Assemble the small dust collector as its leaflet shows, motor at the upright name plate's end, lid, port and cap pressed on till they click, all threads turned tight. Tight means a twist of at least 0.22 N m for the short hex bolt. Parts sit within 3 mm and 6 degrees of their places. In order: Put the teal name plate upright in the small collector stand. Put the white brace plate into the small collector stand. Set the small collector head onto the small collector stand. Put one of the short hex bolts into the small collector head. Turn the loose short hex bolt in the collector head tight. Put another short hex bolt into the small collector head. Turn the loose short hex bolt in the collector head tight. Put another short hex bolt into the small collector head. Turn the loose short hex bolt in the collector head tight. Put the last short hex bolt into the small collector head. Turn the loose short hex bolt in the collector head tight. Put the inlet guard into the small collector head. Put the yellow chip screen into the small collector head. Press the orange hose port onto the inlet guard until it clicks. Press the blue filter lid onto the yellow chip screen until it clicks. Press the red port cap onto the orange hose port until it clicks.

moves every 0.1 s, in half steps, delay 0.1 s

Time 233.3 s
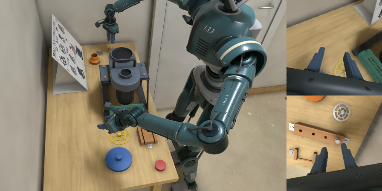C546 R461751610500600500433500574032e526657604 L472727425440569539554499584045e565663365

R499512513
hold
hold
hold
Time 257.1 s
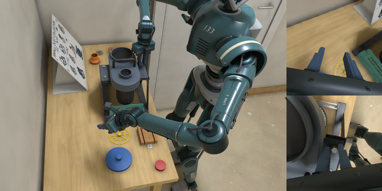C546 R511718516496600498582504557019e513655592 L472727425440569539554499584045e565663365

R500500500503452500500
R500500500503426500500
R500500500503404500500
R500500500503394500500e498488497
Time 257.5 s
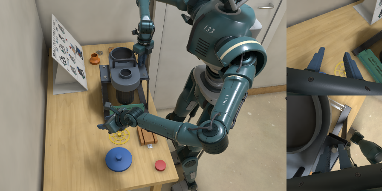C546 R511718516496600499559503581019e513655592 L472727425440569539554499584045e565663365

R500500500503394500500
R500500500504394502500
R501500502506394501500e496488498
R500500500504392499500
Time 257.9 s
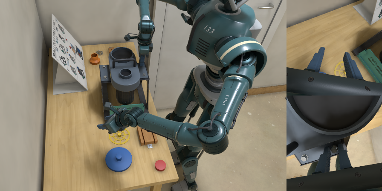C546 R511718516496600499483501599019e512652592 L472727425440569539554499584045e565663365

R499500498503392500500
R502500499503394500500e497484500
R500500500504394502500
R500500500504394502500
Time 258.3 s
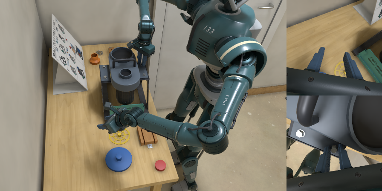C546 R511718516496600499417497556019e512650591 L472727425440569539554499584045e565663365

R500500500504394499500
R500498500504394499500e497486500
R500500500503394500500
R500500500503394500500
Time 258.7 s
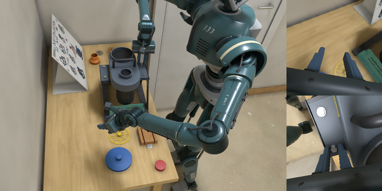C546 R511718516496600499402496479019e511647590 L472727425440569539554499584045e565663365

R500500500506394501500
R500500500506394501500e493484493
R500500500503394500500
R500500500503394500500
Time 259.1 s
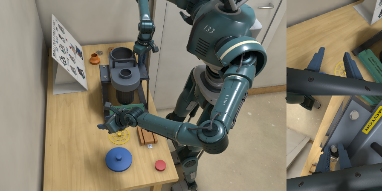C546 R511718516496600499448497415019e510645590 L472727425440569539554499584045e565663365

R501500502504394499500
R500500500506394501500e496486498
R499500498504394502500
R500500500503394500500
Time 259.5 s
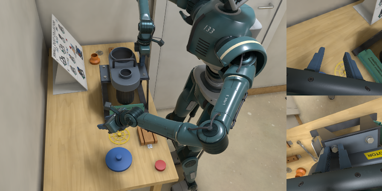C546 R511718516496600499515500401019e510643589 L472727425440569539554499584045e565663365

R500500500504398499500e497486495
R500500500503416500500
R500500500503440500490
R500500500501468502500
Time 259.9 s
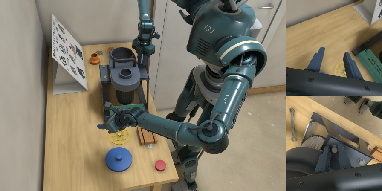C546 R511718516496600499584503445019e510640589 L472727425440569539554499584045e565663365

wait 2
R500500500500500500500
R500500500500500500496
R498500501500504500500
R498500501500522500500
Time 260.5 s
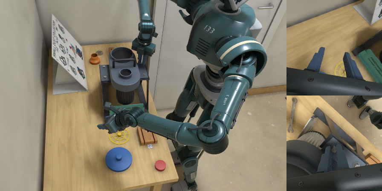C546 R511718516495600499591504458012e510640588 L472727425440569539554499584045e565663365

R498500501499546498500
R498500501497574500500
R498500501497596500500e501506502
R498500501497604500500
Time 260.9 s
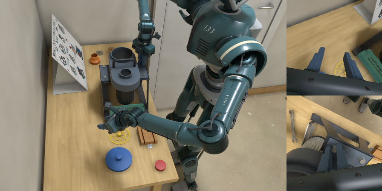C546 R511718516496600499572502430012e510642589 L472727425440569539554499584045e565663365

R498500501496606501500
R498500501496606501500
R498500501496606501500e502504503
R498500501497608500500
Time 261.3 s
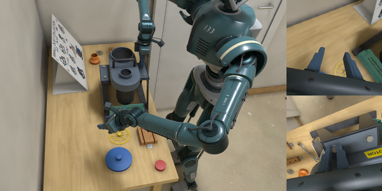C546 R511718516496600499511499401012e510644589 L472727425440569539554499584045e565663365

R498500501497606500500
R498500501496606501500
R498500501496606501500
R498500501496606501500e503508505
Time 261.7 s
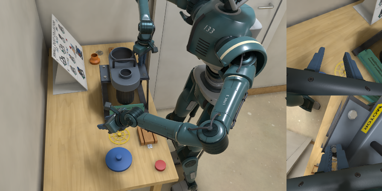C546 R511718516496600500436497424012e510646590 L472727425440569539554499584045e565663365

R498500501496606501500
R498500501496606501500
R498500501496606501500
R498500501496608501500e502506503
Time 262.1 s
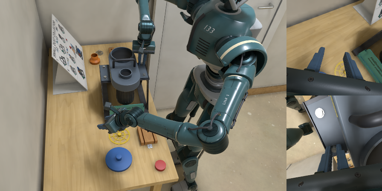C546 R511718516496600499400496504012e511649590 L472727425440569539554499584045e565663365

R498500501496606501500
R498500501497604500500
R498500501497606500500
R498500501496608501500e502504503
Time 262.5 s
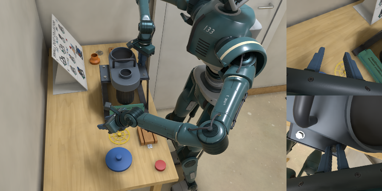C546 R511718516496600499433498574012e512651591 L472727425440569539554499584045e565663365

R498500501496606501500
R498500501497606500500
R498500501497606500500
R498500501496606501500
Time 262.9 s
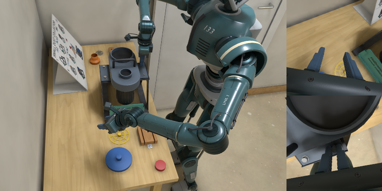C546 R511718516496600499498501600012e512653591 L472727425440569539554499584045e565663365

R498500501496604501500e503506505
R498500501497586500500
R498500501497560500510
R498500501498532501507
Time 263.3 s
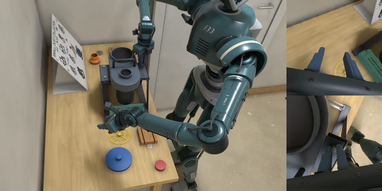C546 R511718516496600499573503568012e513655591 L472727425440569539554499584045e565663365

hold
hold
hold
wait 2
R500500500500478500500
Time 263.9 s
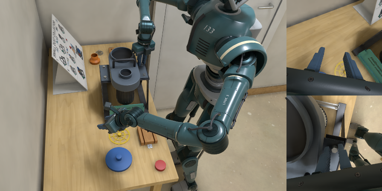C546 R510718516495600499582504558019e513655592 L472727425440569539554499584045e565663365

R500500500502452499500
R500500500503426500500
R500500500503406500500e497486500
R500498500503396500500
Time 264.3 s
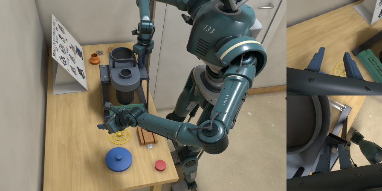C546 R511718516496600499558503581019e513655592 L472727425440569539554499584045e565663365

R500498500504394502500
R500500500506392501500
R500500500506394501500e495488496
R500500500503394500500
